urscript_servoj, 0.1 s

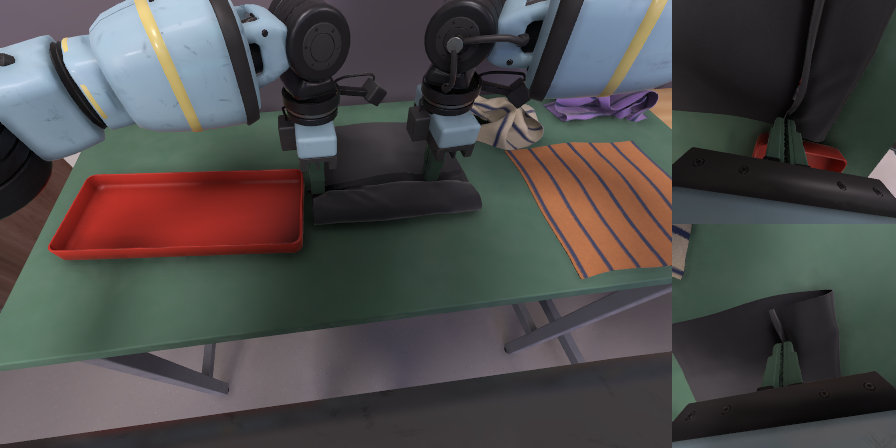R joints 137 36 -108 97 -79 85 -33, 533 -201 26, -6 -7 -100, -100 0 6, 2. L joints 125 6 -91 75 96 -92 -20, 531 -18 24, -9 1 -100, -100 -2 9, 3. Torso joints 312. Base. Head -7 56. Camera 214 -9 380, 55 -7 -83, -12 -99 0
servoj([2.3918, 0.6349, -1.8813, 1.6884, -1.3836, 1.4803, -0.5695]) # right
rq_move(251) # right
servoj([2.1758, 0.1058, -1.5881, 1.3161, 1.6800, -1.6035, -0.3450]) # left
rq_move(248) # left
set_torso([0.312])
set_base([0.000, 0.000, 0.0000])
set_head([-0.1211, 0.9791])

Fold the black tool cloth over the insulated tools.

servoj([2.3872, 0.6349, -1.8830, 1.6884, -1.3878, 1.4759, -0.5691]) # right
rq_move(216) # right
servoj([2.1710, 0.1044, -1.5899, 1.3123, 1.6750, -1.5995, -0.3469]) # left
rq_move(241) # left
set_base([0.000, 0.000, 0.0001])
